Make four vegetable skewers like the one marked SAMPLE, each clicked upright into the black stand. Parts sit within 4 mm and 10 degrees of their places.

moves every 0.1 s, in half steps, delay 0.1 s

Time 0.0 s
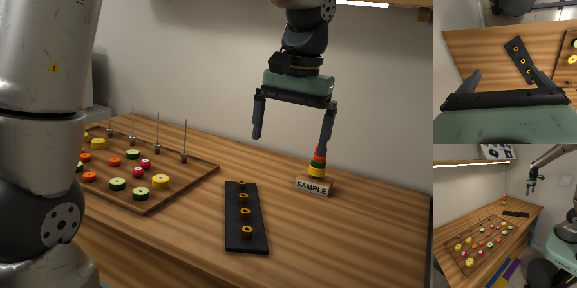C521 R534558404500600500413500550110e465465357

hold
B500502500
B500509500
B500518500
B500528500
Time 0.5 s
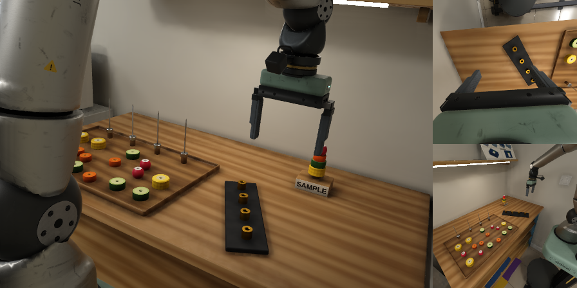C521 R533558405500600500413500550110e463465358

B501536500
B501543500
B500549500
B500555499
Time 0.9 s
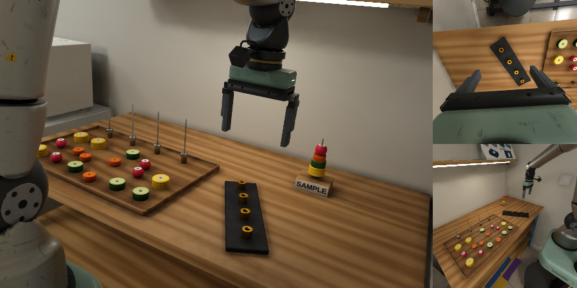C521 R518558414500600500413500550110e450465366

B501560499
B501564500
B500566500
B501568500
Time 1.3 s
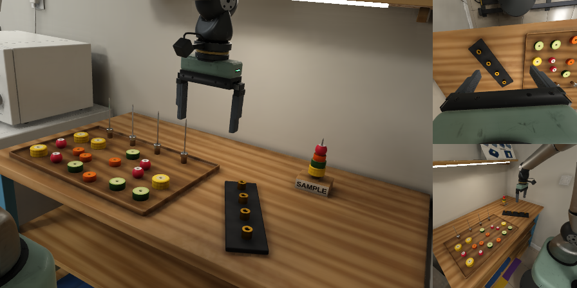C521 R497558426500600500413500550110e428465379

B501568500
B500567500
B501564499
B501561499
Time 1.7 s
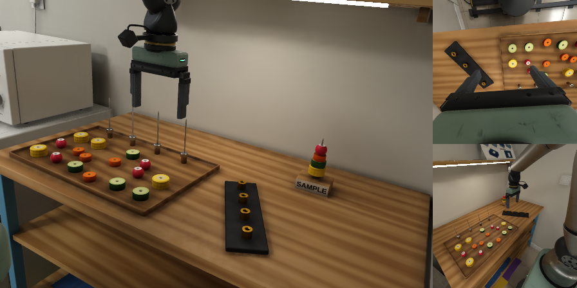C521 R468558443500600500413500550110e402465394

B500557500
B500551500
B501545500
B501537500
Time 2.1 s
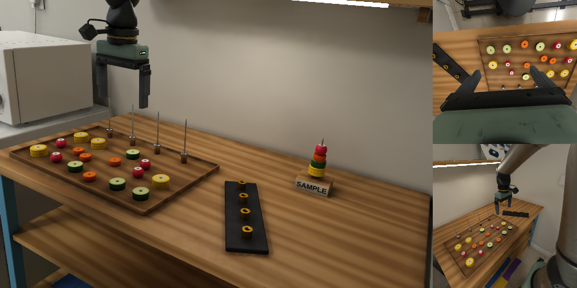C521 R447558456500600500413500550110e380465407

B500529500
B500521500
B500513500
hold
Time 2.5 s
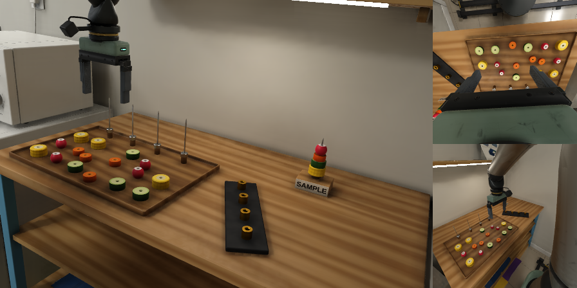C521 R437558462500600500413500550110e368465414

hold
hold
hold
hold
hold
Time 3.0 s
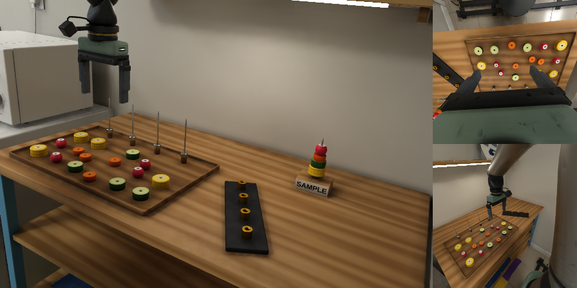C521 R437558462500600500413500550110e367465415

R506500506499506501500
R514500511499512501500
R521502518496520501500
R521502524494526503500
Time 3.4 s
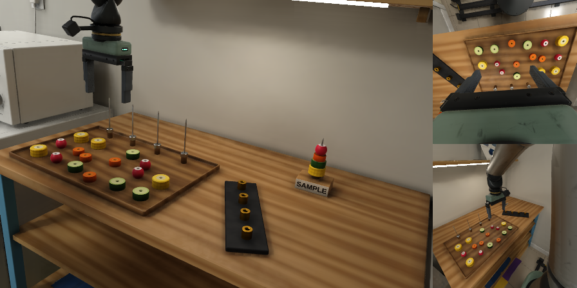C521 R439558464499600499417500556110e368466417

R523504534496532504500
R523504537496536504500
R521506538496536504500
R517508540496536507500
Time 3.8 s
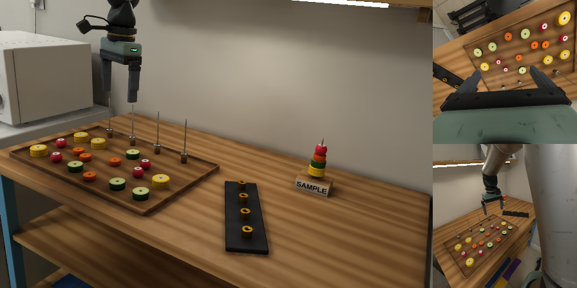C521 R443559470496600496431500572110e374469426

R517508537496536507500
R518508535497536506500
R516510533497536506500
R516510530497536506500
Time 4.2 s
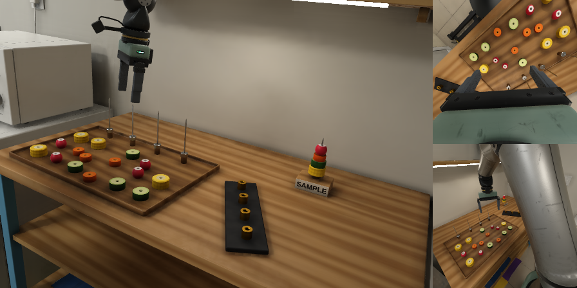C521 R447560478490599495454500589110e380475436

R517512528499536507500
R517512525499536507500
R518514524499536507500
R518514521499536507500
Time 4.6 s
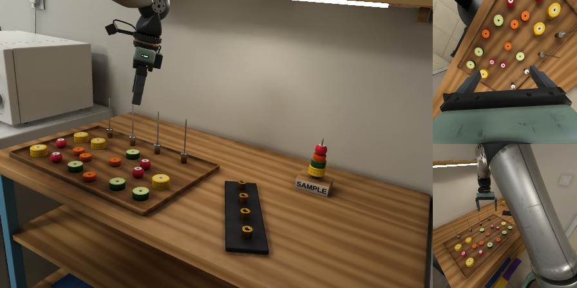C521 R451563484483599496480500598110e385481443

R517514517500536508500
R518516516501536507500
R521516513501536507500
R521516510501536507500
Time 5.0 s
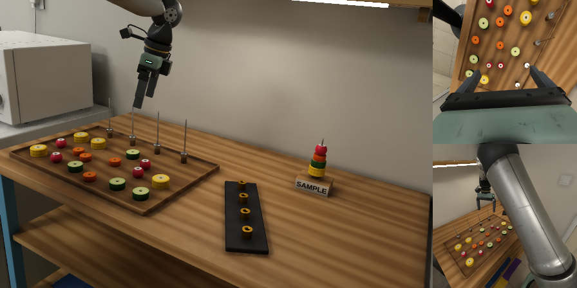C521 R455566489477597502509500600110e391486447

R523518506503536506500
R524518504503536506500
R524518501504536507500
R524520499504536507460
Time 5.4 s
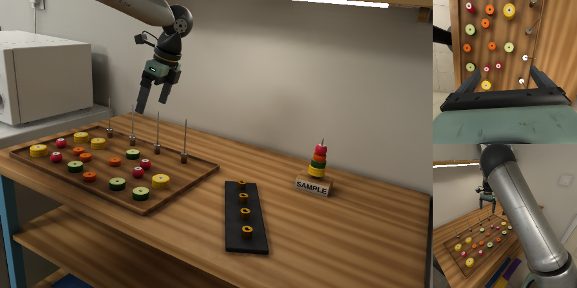C521 R460570490473596511539500592110e396490448

R525520494504536507460
R527522496504536507460
R528522494504536504460
R528522492504536504464
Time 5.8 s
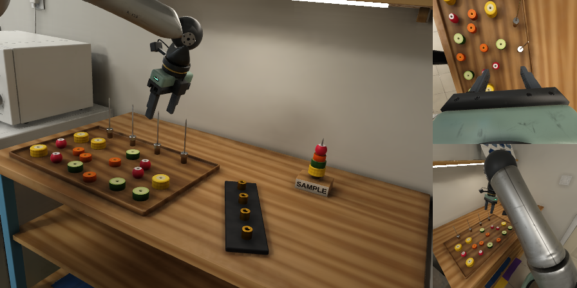C521 R465574490473594520560500580069e400493448

R530524490506536506500
R531526492507536504500e514510500
R530524493506536503500
R528526497506536503500
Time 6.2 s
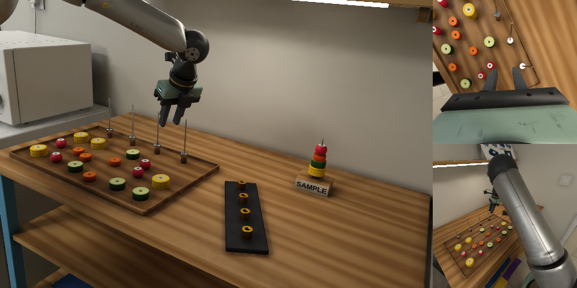C521 R473580487477592533582500557033e404495447

R530526496507538504500
R527526499508538503500
R525526503507536501500
R524528504507536501500
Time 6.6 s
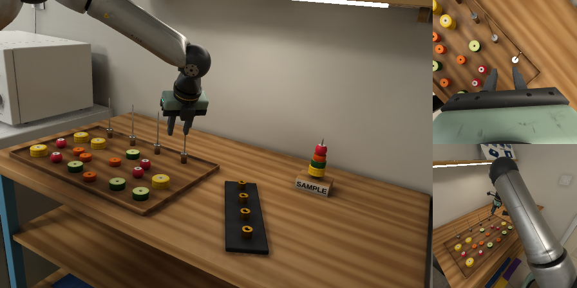C521 R478585487484590542594500535033e406496446

R520526509506532500500
R514522511506528500500
R508518514506520500500
R504514513503514500500
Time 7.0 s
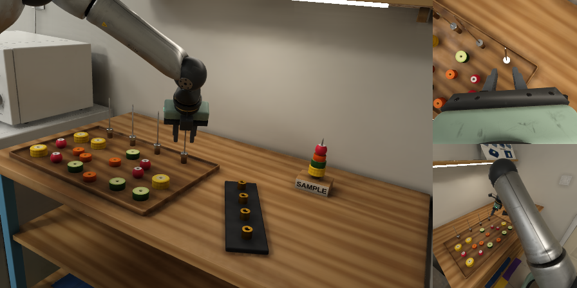C521 R483592489496587549600500509033e407498447

R503510511
R501506510
R501504507
hold
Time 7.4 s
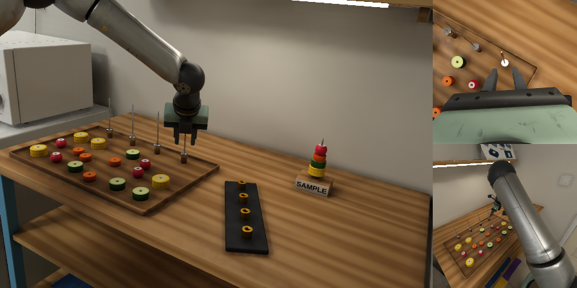C521 R484594491498587550600500504033e407499448

hold
R500500500
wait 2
R499508510
R499518521
R499522527
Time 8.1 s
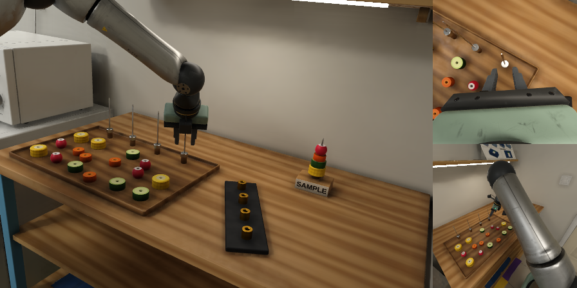C521 R483594493498587550600500504033e407499449

R497522525
R499522521
R499524516
R500520508
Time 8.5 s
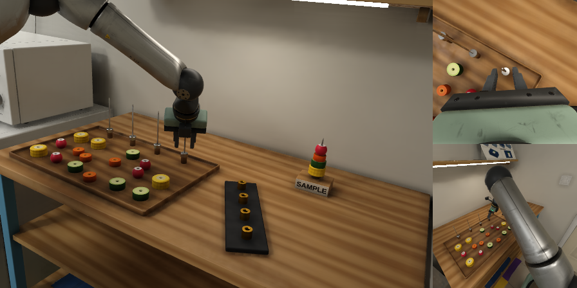C521 R483599498498587550600500505033e408503451

R499512504500500500467
R500506500
R500504500
hold
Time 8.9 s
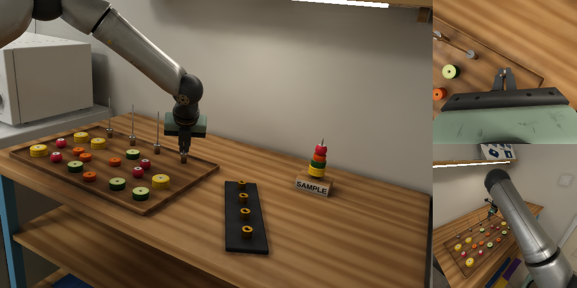C521 R483602499498587550600500505005e409505452

hold
R500490500
R500474500
R499456499
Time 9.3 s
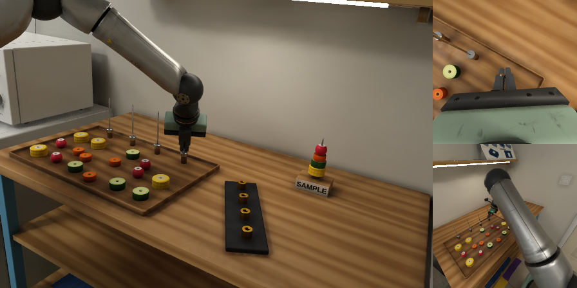C521 R483601499498587550600500505003e409504452

R501448496500502500500e482480496
R511442486500506500500
R524440473500510500500
R540446452500518500500
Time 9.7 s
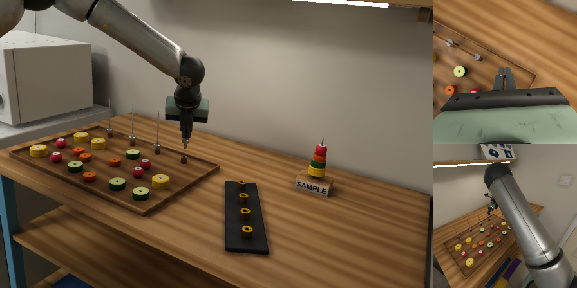C521 R484591498499587550600500502003e406500451

R554462435500526500500
R562478424500532500500
R564490422500534500500
R564494422500534500500
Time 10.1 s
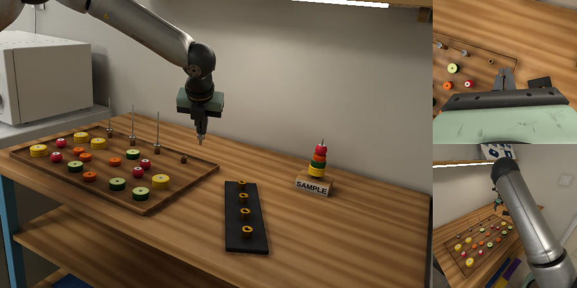C521 R497582482509587549598500481003e407497445

R565496421501534499500
R565502421501534499500e524514487
R562508424499530499500
R554520435499522499500
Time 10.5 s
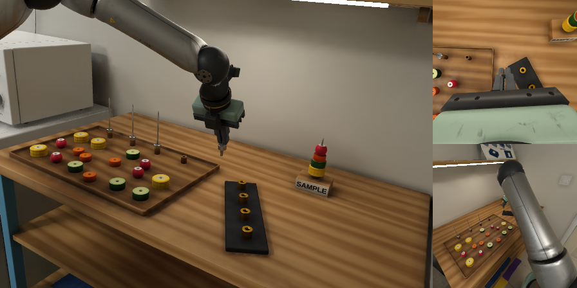C521 R511582465522586545590500456003e413499441

R543534446500516500500
R527540468
R511536486
R503524494
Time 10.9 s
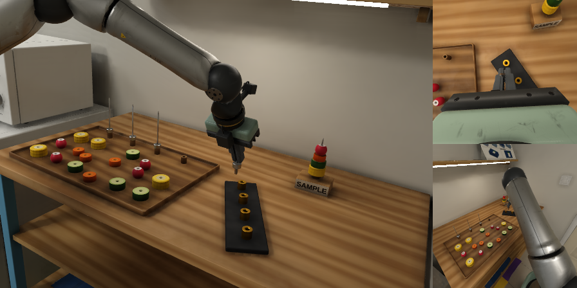C521 R519589455526587543585500448003e419504438

R501514499
R500508500
hold
hold
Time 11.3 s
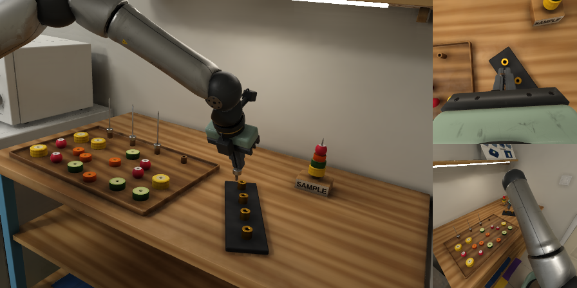C521 R519592455526587543585500448003e421506438

R499500501
hold
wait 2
R510504516
R518506533
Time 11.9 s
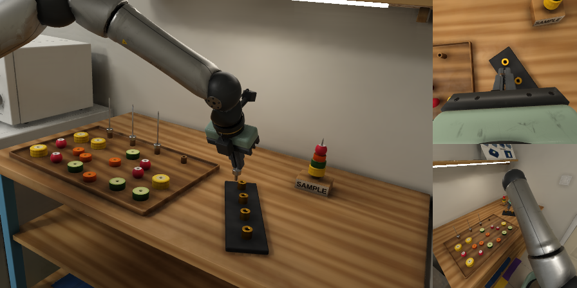C521 R519592455526587543585500448003e421506438

R520510537
R517510531
R511512520
R506514511
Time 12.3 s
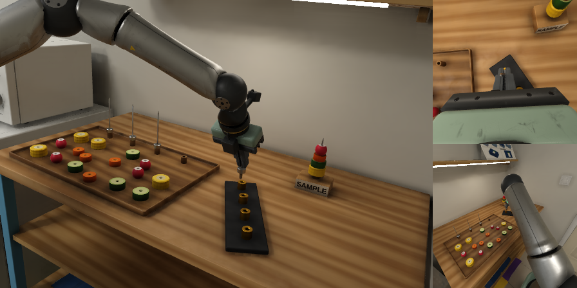C521 R522594461526587543585500448003e423511440

R501518501
R501522499
R500524500
R497524503
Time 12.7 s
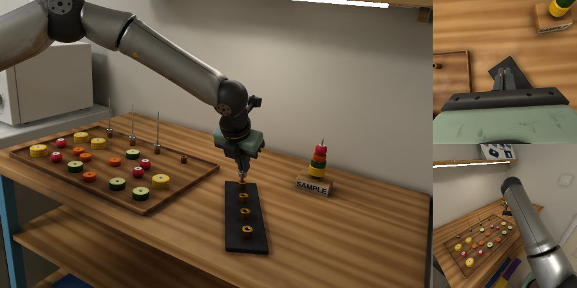C521 R524598463526587542585500448003e424513441

R499522504
R500522506
R500524506
R500528506
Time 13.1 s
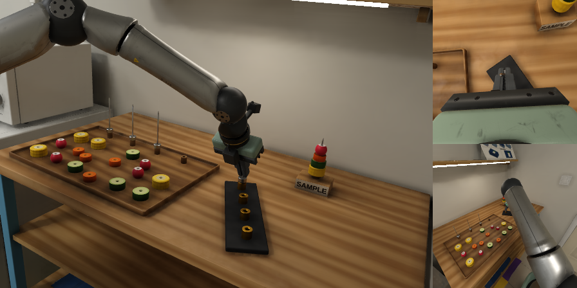C521 R524601463527586543585499448003e425515441

hold
hold
R500512503
R500498500
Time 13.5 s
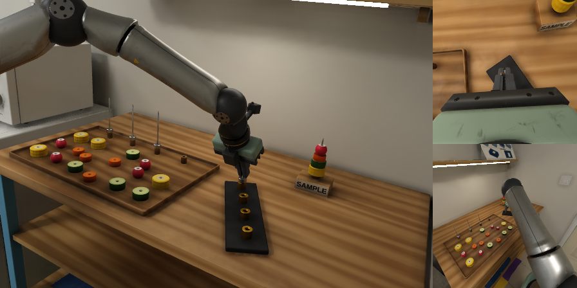C521 R524601463527586543585500448003e426515440

R499494499
hold
hold
R500494500499500501540
R499494499499500501540
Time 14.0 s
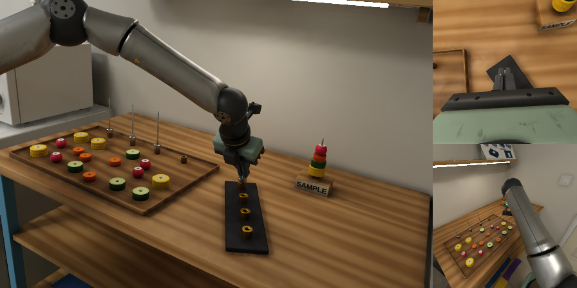C521 R524601463526586543585500448003e425515440

R499498499500500500540
R499502499500500500517
R500502500
hold
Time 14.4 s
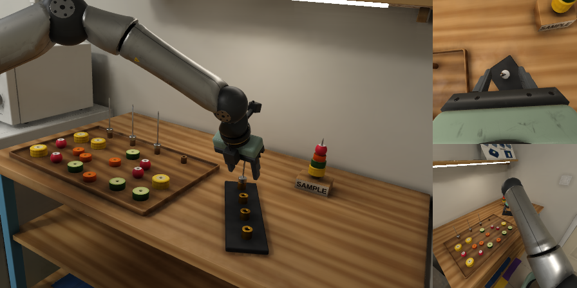C521 R524600463526586543585500448060e425514440

R496498493e494498506
R486492480
R468484473
R448474473
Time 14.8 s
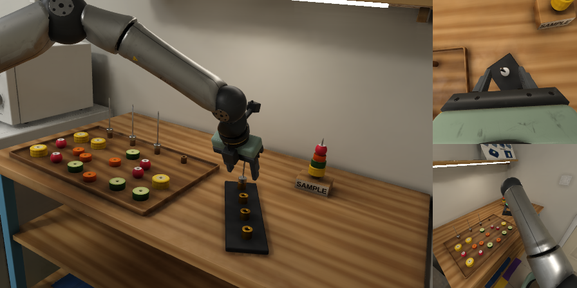C521 R523600461526587543585500448060e424513441

R428472490500498500500
R415474508499496501500
R407478520499494501500
R404480522
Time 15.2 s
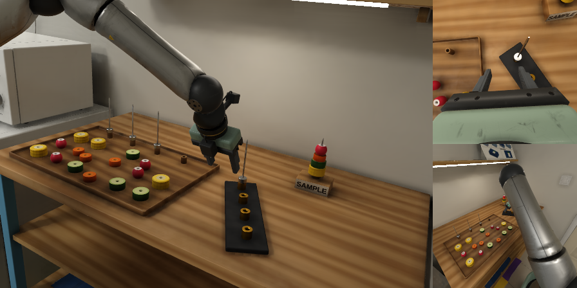C521 R508594459526586543586500449060e414499440

R404484517500496500500
R402488510499494501500
R407500500499494501500e445456490
R415516494e459470490
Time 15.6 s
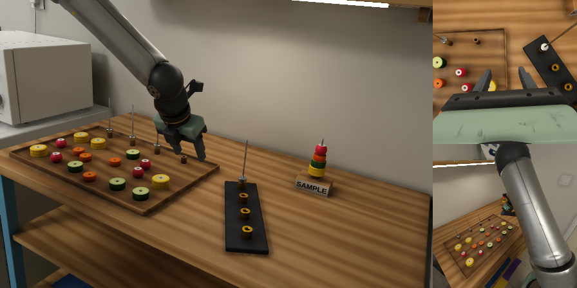C521 R486590462524586544588500452060e399486439

R438532491
R465538493
R486536497
R496524499
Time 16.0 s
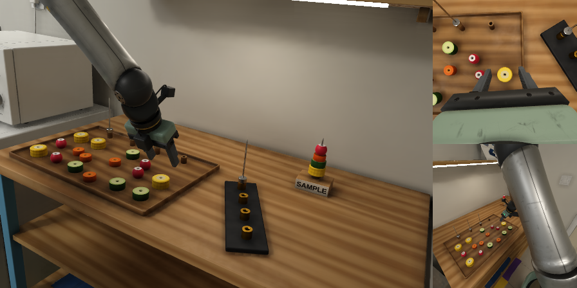C521 R473595461524587544588499453060e394482437

R499512499
R500506500
hold
hold
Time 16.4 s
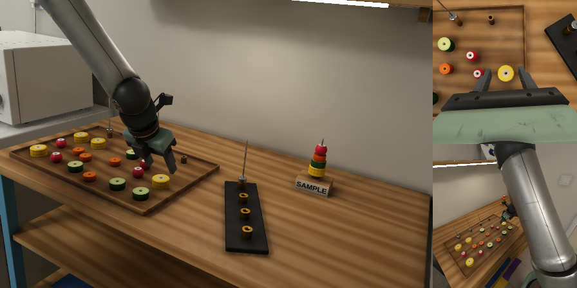C521 R472600460523587544588500453060e396483438

R500500500
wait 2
R500520500500498500500
R501538501
R501542501
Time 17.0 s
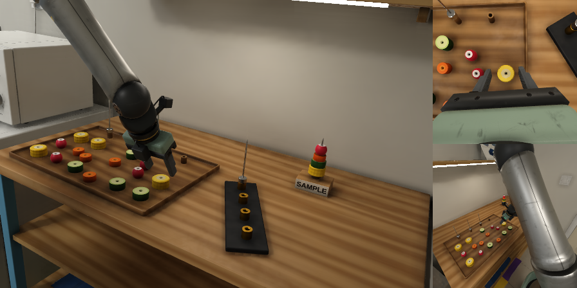C521 R472603460523587544589500454060e397484438

R499536501
R499526499
R500514500500500500460
R499506501500500500460
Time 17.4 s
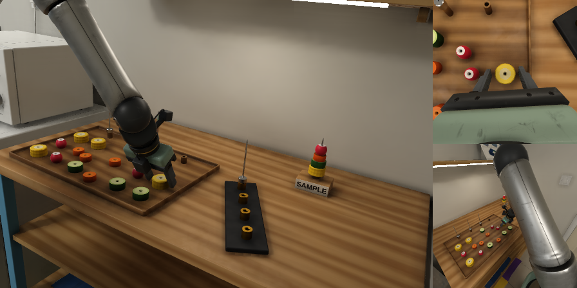C521 R472610460523587544589500454060e401488440

R500504500500500500460
R500502500500500500490
R500502500500500500490
R500502500500500500490
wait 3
R500488500
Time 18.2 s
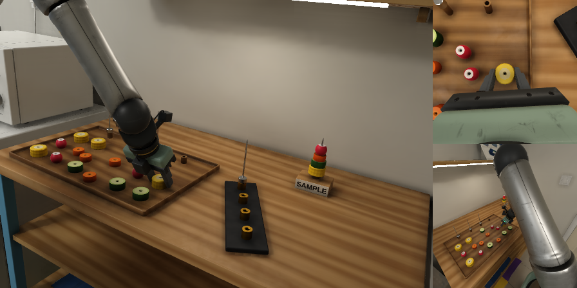C521 R472610461523587544589500454041e402489440

R503470500
R514448500500502500500
R527434501
R548426503500502500500
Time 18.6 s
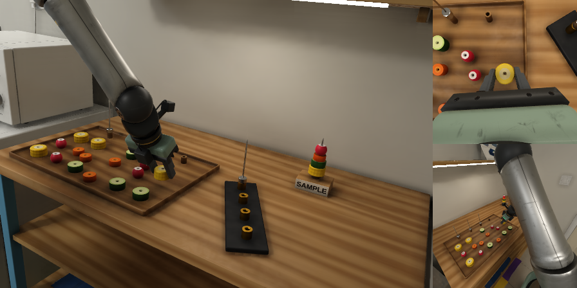C521 R474602461523587544588500453041e399486439

R568426503500504500500
R581432504500504500500e513514510
R588438503500504500500e525524514
R589442504500504500500
